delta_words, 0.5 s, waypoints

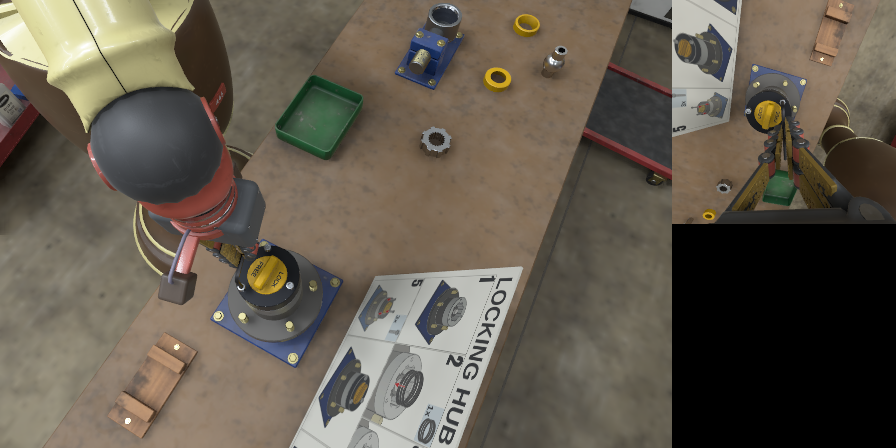R -113 532 200, 1 99 10, -98 -1 18, 4. Camera 726, 1 91 40, 100 -1 0

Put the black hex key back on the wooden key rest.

R up 12 near 1 tipaway 0 close 4
